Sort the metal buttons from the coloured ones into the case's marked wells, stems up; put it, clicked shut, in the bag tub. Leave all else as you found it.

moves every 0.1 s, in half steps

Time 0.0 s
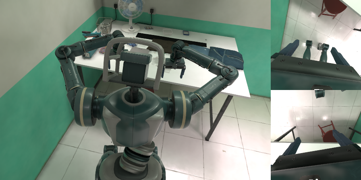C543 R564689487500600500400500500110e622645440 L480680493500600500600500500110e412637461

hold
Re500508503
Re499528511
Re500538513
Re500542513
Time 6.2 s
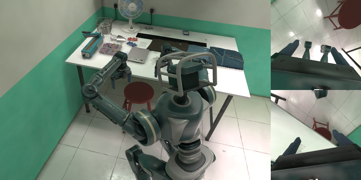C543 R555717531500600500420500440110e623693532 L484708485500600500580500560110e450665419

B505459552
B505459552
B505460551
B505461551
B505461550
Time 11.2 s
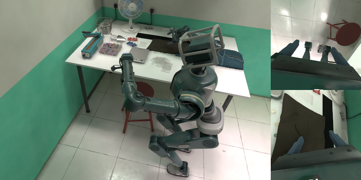C543 R584712660452567556504438578088e667685582 L493708481500600500529500596110e504664408

R573504590491560533500
R573506587491558533500e500512500
R577508592493558535500e495518507
R584510597494562536500e489520515
R584512597495562538500e484514518
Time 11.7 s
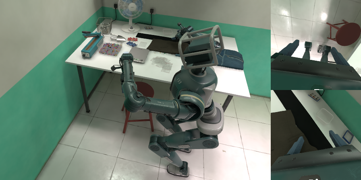C543 R605714685468559574563455563088e666688583 L493707481500600500529500596110e504665408

R584518594497562537500e478518526
R583520590498558535500
R582520585501556536500
R583522584503556534500
R587526586507560533500
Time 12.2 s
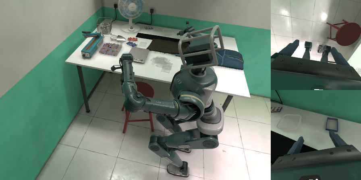C543 R625719707489553584595480524088e658692591 L493708481500600500529500596110e504665408

R589528585511562532500e438516544
R583526577514556530500e429516543
R551514546511536519500
R517502517505514506500
hold
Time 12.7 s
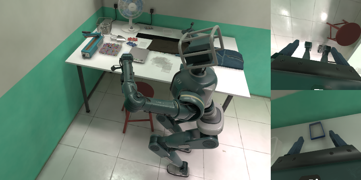C543 R641724722512546588599501486088e645695599 L493708481500600500529500596110e504665408

hold
hold
hold
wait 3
R503510516
R507524530498500501500
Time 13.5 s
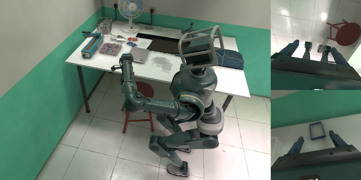C543 R641725723512546588599500486088e643695601 L493708481500600500529500596110e504665408

R509526532
R505520519502500499500
R504514507
hold
hold
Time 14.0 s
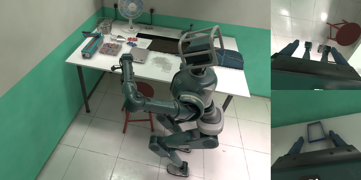C543 R643730728513545588599500486088e632694605 L493708481500600500529500596110e504665408

hold
R500502500500500500460
R500502500500500500460
R500500500500500500460
hold
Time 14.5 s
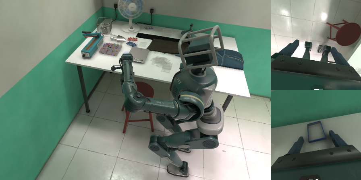C543 R643730728512545588599500486088e632694605 L493708481500600500529500596110e504665408

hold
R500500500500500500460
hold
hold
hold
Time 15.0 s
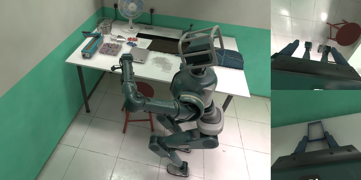C543 R643730728512545588599500486060e632694605 L493708481500600500529500596110e504665408

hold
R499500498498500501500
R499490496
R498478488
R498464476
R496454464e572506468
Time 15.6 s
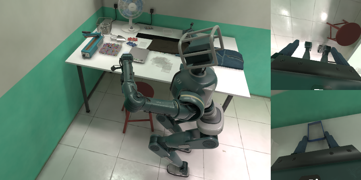C543 R642727726512546588599500486060e640694602 L493708481500600500529500596110e504665408

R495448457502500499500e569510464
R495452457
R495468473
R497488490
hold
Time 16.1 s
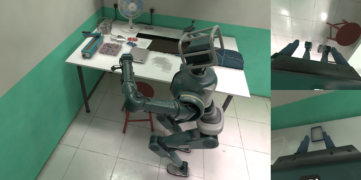C543 R641716717513546588599500486047e652695595 L493708481500600500529500596110e504665408

hold
hold
R501508510500500500539
R501514517500502500500
R502518522498502501500
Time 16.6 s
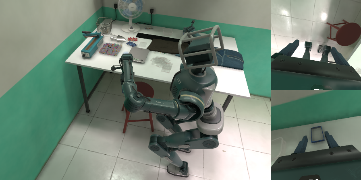C543 R641718719513546588599500485064e650695597 L493708481500600500529500596110e504665408

R502518522498502501500
R502518522
R501522523499502498500
R502532524497502500500
R502538524498502501500
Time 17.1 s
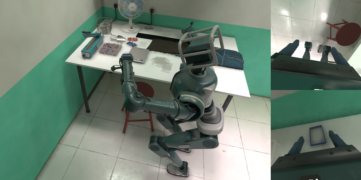C543 R642725725514547587599500484086e640694602 L493708481500600500529500596110e504665408

R504536517
R502530509
R501518502
hold
hold
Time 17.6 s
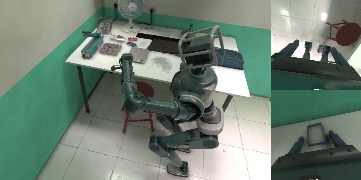C543 R642730727515547587599500483086e633694605 L493708481500600500529500596110e504665408

R500500500500500500460
R500500500500500500460
R500500500500500500460
R500500500500500500460
R500500500500500500460
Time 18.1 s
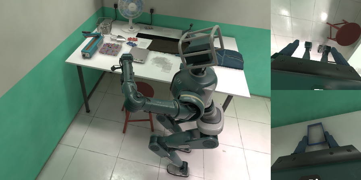C543 R642730727515547587599500483059e633694605 L493708481500600500529500596110e504665408

R500500500500500500490
R499500498500500500490
R497492497500500500490
R498480491
R498466476
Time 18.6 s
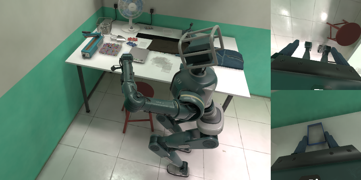C543 R642728726515547587599500483059e636694604 L493708481500600500529500596110e504665408

R495452460
R494444453e571508464
R492448457
R495470473
hold
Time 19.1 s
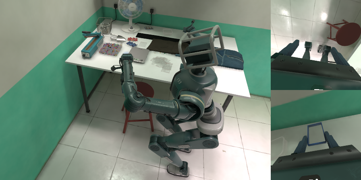C543 R641716716515547587599500483059e652695596 L493708481500600500529500596110e504665408

hold
R498500501
hold
hold
R500492500e500492500 L500490500e500492500
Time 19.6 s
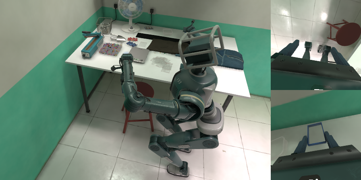C543 R640716716515547587599500483059e652695596 L493708481500600500529500596110e504665408

R500476500e500476500 L500476500e500476500
R500460500e500462500 L500460500e500460500
R500450500e500454500 L500450500e501452502
R500450500e498454501 L500448500e501454502
R500454500e500458500 L500454500e501458502
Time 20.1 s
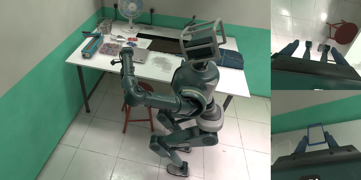C543 R640705716515547587599500483059e651685596 L493696481500600500529500596110e504655408

R500460500e500462500 L500460500e500462500
R500462500e500462500 L500462500e500462500
R500464500e500462500 L500464500e500462500
R500468500e500462500 L500468500e499464498
R500482500e500470500 L500482500e499474498
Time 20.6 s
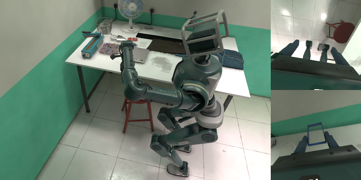C543 R640695716515547587599500483059e651675596 L493686481500600500529500596110e504645408

hold
hold
R500498500
hold
R500498500502500499504 L500498500
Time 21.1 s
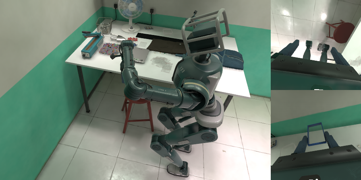C543 R640695716515547587599500483059e652673596 L493686481500600500529500596110e504643408

R468504480499492498500
R418514449493480498500
R388518429490474498500
R385518424489472496500e523508481
R389518423489472496500
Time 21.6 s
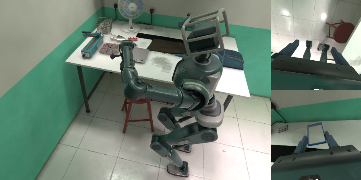C543 R617699701499552585600497502059e658674591 L493686481500600500529500596110e504643408

R389516423492472496500
R391518422493472498500
R389516421493472498500
R391516419493472498500e497500503
R389516418495472497500e489504509
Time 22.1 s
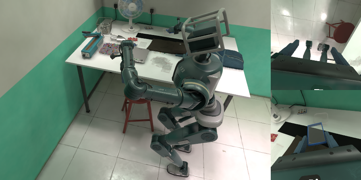C543 R588703679480557579596496528059e659673590 L493686481500600500529500596110e504643408

R392516418495472497500
R394516417495472497500
R395516415493472498500
R395516415494472499500
R395516415496472498500e462502526
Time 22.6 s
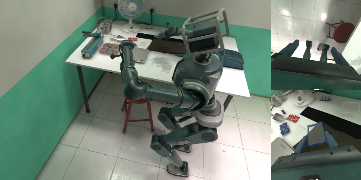C543 R560708656462562569586495551059e653672594 L493686481500600500529500596110e504643408

R394514414496472498500
R396514413496472498500
R397516411496472498500
R397516411496472498500
R399516410496472501500
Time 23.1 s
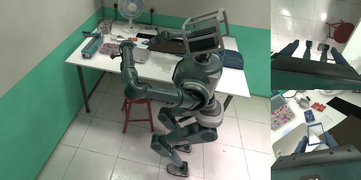C543 R532712632447565555570496572059e638671603 L493686481500600500529500596110e504643408

R396516407496470501500
R399516407497472500500
R399516407497472500500
R402516407497472500500
R403518406497474500500e401494507 Le500500500
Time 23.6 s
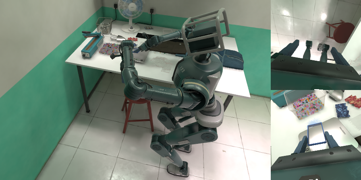C543 R506716607435566538549498587059e615669609 L493686481500600500529500596110e504643408

R403518406498474501500e396492501
R402518405498474501500e393496493
R406522406497476500500e395502486
R410524408499480498500e395506478
R416526412499482498500e399506470
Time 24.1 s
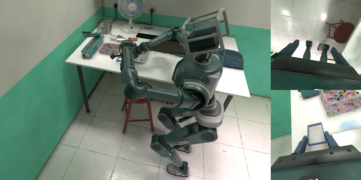C543 R483722584429567523531499595059e586669606 L493686481500600500529500596110e504643408

R442526439500488500500e433512476
R474524472500494500500e468512487
R496524495
R501524502
R501528502
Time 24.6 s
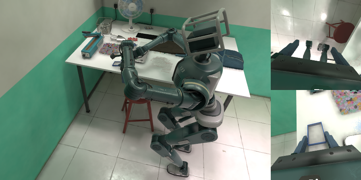C543 R475729575428567519525500597060e577672602 L493686481500600500529500596110e504643408

R501530502500500500515
R500524503
hold
R500504500
hold
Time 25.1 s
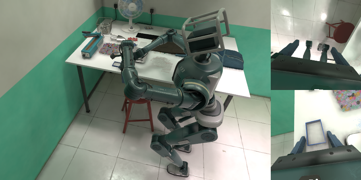C543 R475732576428567519525500597074e577674602 L493686481500600500529500596110e504643408

R500480500
R500442500
R500434500e507468505
R500466500
R500494500
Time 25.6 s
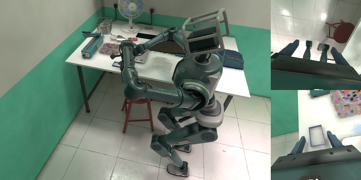C543 R475723576428567519525500597074e578669603 L493686481500600500529500596110e504643408

hold
hold
hold
R476478533505500496466
R454454567510500494500
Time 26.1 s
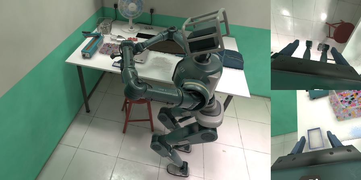C543 R474721578429568520525498597074e577668602 L493686481500600500529500596110e504643408

R445442580510500494500
R446448582509498495500
R443458582505498496500
R443466584501500494500e459482477
R444472586497500497500
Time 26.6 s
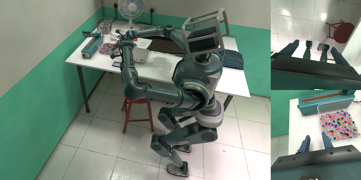C543 R456708602433570523524491597040e569663598 L493686481500600500529500596110e504643408

R449478579497500500500
R470492551
R489498517
hold
R500502500500500500500
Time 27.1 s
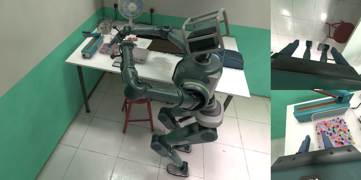C543 R451706611433571522524492597040e563663594 L493686481500600500529500596110e504643408

hold
hold
hold
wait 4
R497540500
R494576499500502500500
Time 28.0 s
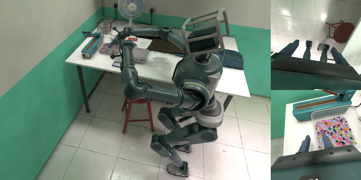C543 R451712611433571522524492597040e562665594 L493686481500600500529500596110e504643408

R490578503
R484550506
R490526503
R496510501
hold
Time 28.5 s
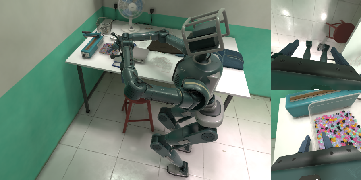C543 R448721612433571523525493597040e559671591 L493686481500600500529500596110e504643408

R500498500500500500460
hold
hold
hold
hold
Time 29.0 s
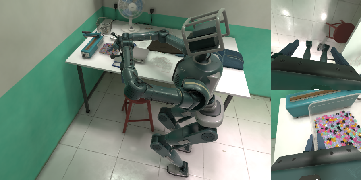C543 R448721612433571523525493597008e559671591 L493686481500600500529500596110e504643408

hold
R500500500
hold
R500498500
R500488500
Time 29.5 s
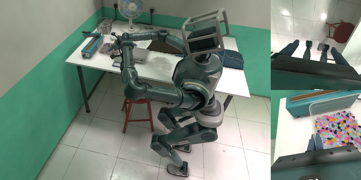C543 R448721612433571523525493597003e559671591 L493686481500600500529500596110e504643408

R500474500
R500452500
R498440501
R500454500
R500480500504498502500
